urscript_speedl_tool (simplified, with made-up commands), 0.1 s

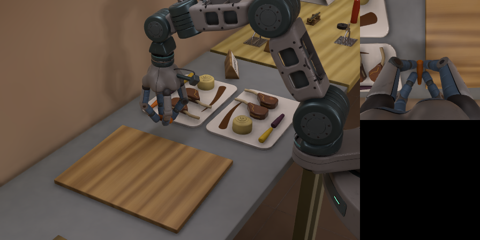R -49 698 1153, -1 100 0, -97 -1 -22, 24, tips 0 -23 158, 23 0 158, 0 20 158, -22 0 158. Base. Camera 772, 0 53 85, 100 1 0

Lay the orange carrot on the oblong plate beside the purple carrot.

speedl(in_tool([-0.035, -0.166, -0.008, 0.02, -0.01, 0.70]), a=5)
rq_move(241)
set_thumb([0.000, 0.000, 0.000])
set_index([0.000, 0.000, 0.000])
set_middle([0.000, 0.000, 0.000])
set_ring([0.000, 0.000, 0.000])
set_base([0.000, 0.000, 0.00])
